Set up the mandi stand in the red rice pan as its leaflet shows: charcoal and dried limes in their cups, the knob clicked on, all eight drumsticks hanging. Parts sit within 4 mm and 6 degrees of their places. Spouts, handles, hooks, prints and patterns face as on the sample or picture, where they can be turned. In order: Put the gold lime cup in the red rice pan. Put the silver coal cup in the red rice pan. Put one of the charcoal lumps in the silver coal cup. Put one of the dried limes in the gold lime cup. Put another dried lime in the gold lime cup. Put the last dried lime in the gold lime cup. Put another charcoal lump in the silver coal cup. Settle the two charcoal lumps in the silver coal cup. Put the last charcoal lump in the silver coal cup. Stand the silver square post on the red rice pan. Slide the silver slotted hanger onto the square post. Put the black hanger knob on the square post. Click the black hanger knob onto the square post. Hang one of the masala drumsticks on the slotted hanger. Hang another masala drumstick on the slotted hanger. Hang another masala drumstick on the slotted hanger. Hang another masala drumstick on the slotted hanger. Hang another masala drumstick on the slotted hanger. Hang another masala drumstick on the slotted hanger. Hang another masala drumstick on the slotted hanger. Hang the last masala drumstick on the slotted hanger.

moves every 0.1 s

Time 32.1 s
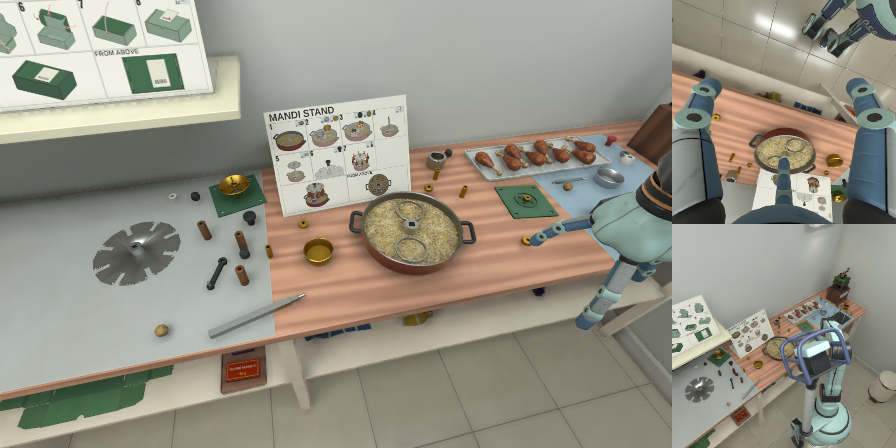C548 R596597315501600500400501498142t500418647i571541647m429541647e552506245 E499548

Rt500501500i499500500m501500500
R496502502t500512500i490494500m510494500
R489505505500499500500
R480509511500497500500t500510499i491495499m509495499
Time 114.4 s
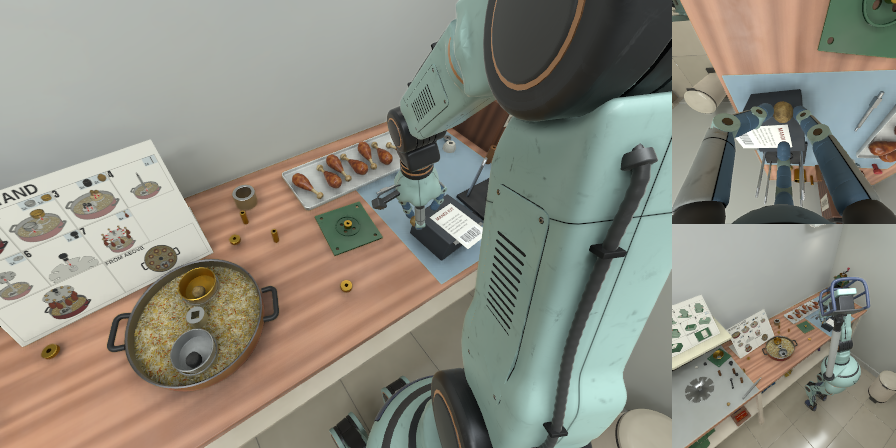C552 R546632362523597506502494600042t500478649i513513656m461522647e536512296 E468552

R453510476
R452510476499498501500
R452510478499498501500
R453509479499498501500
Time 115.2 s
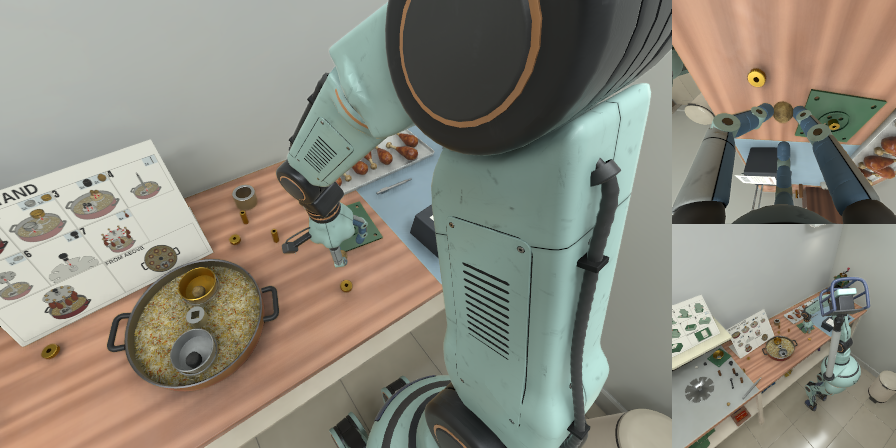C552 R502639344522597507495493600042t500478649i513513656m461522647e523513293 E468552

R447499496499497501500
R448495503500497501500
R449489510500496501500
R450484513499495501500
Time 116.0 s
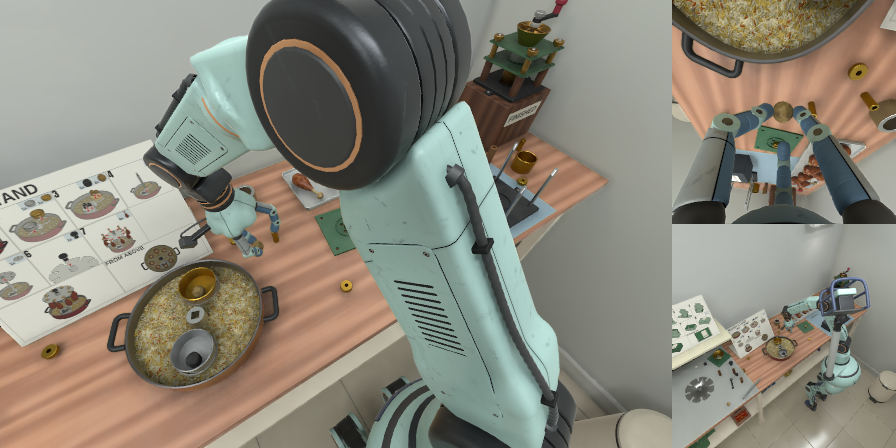C552 R456631345520597510480494598042t500478649i513513656m461522647e505522297 E468552

R453499482500493501500
R458501482500493501500
R463503483500494500500
R470505485500496500500
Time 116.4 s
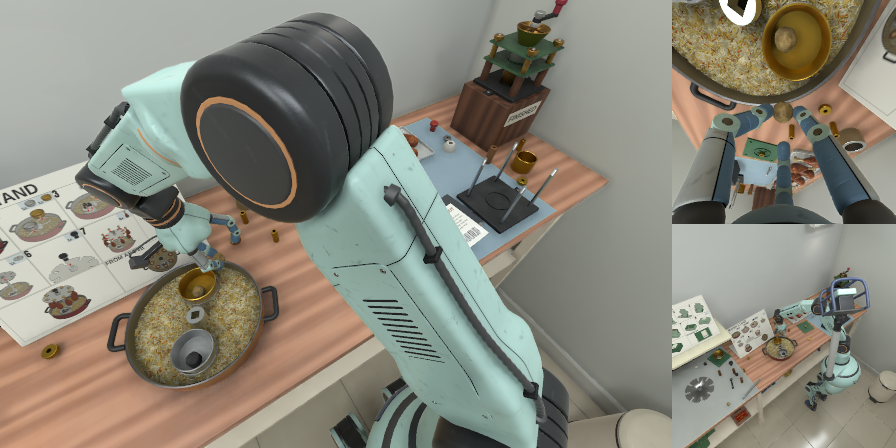C552 R440631338520597512472494596042t500478649i513513656m461522647e494527295 E468552

R476506487500497501500
R481506490500497501500
R488507494
R494507497500499500500
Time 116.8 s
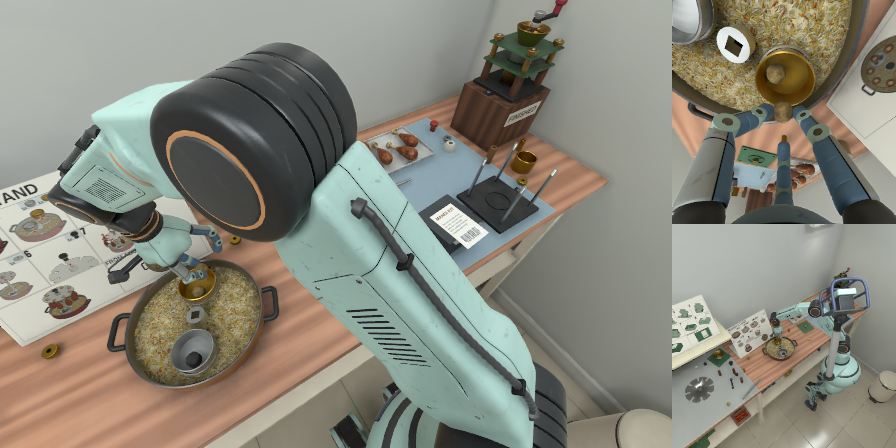C552 R431634334519597513468494595042t500478649i513513656m461522647e489531294 E468552

R498504499
hold
R500500500
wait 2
R500501499499497500500
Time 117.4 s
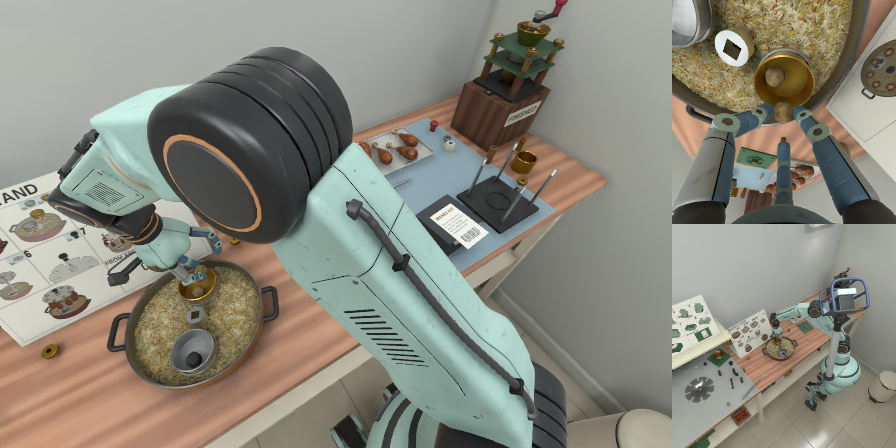C552 R431635334519597513468494594042t500478649i513513656m461522647e488532294 E468552

R499503499499495499500
R497504499498492499500
R496505499498490498500
R497506500498491498500
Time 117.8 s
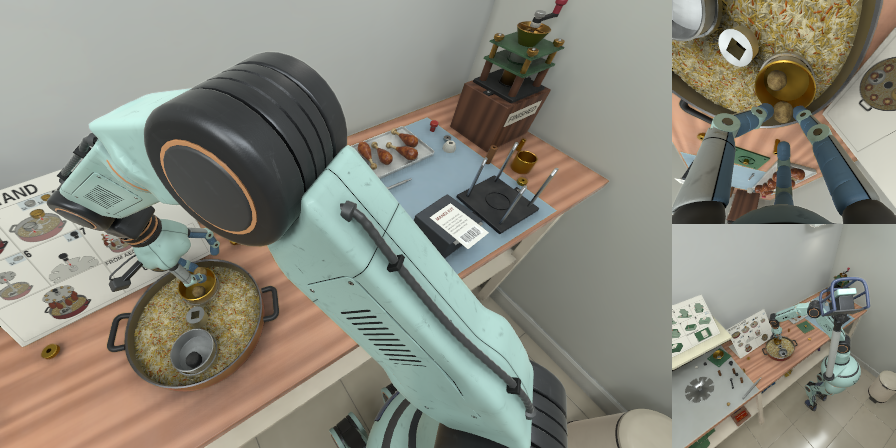C552 R430637333519597512457497590042t500478649i513513656m461522647e487533295 E468552

R498507500498493499500
R499511500
R500514500
R500513500
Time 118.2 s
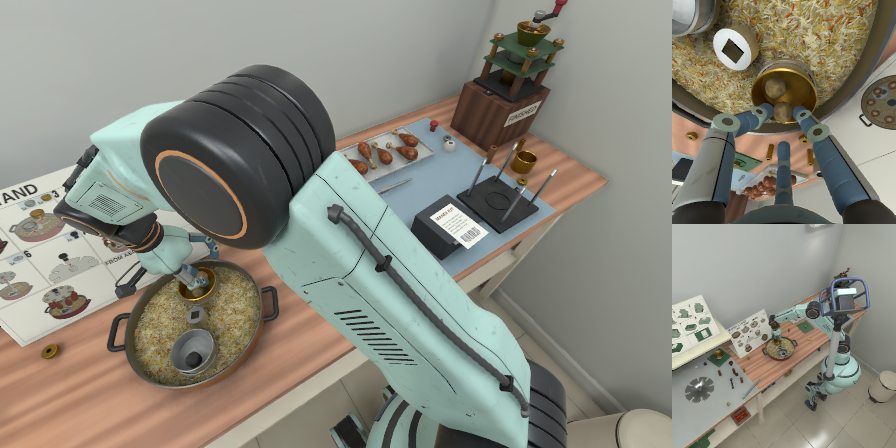C552 R429641333519597512452499588042t500478649i513513656m461522647e485535296 E468552

R500510500
R500506500
hold
hold
hold
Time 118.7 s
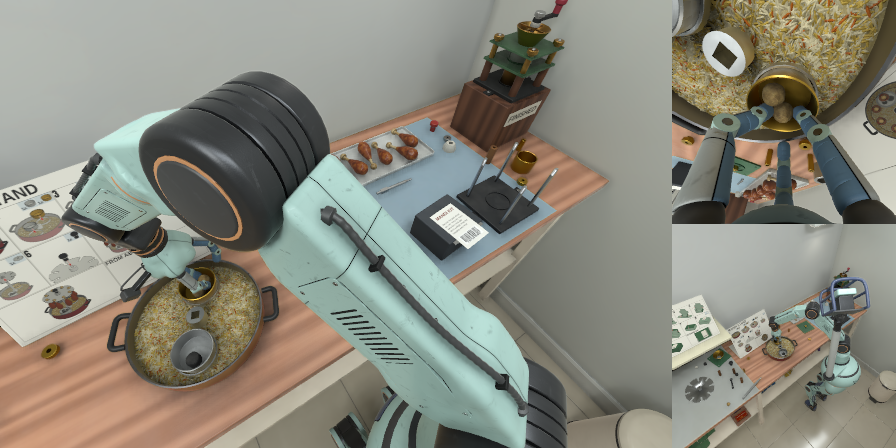C552 R429644333519597512452499588042t500478649i513513656m461522647e484537296 E468552

hold
Rt500498499i499500500
Ri499500500
Ri500499500
Rt500498500i500499500
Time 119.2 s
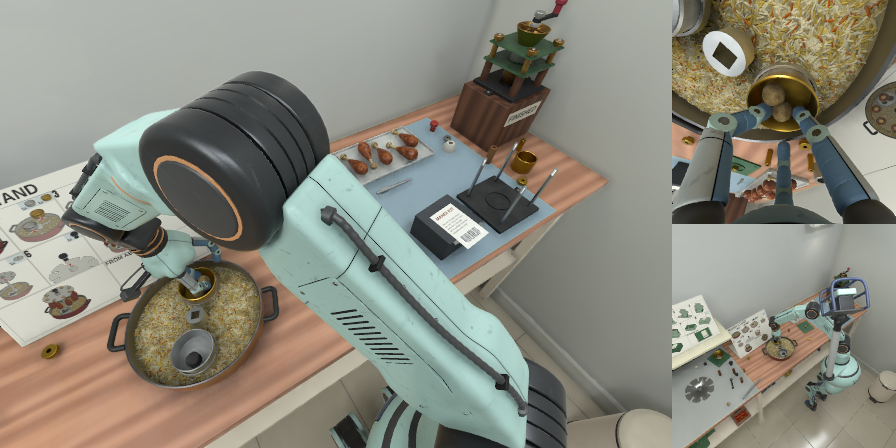C552 R429644333519597512452499588043t500476649i513513656m461522647e484537296 E468552

Rt500498500
Rt500498500
Rt500498499i500501500
Rt500498499
hold
Rt500500499
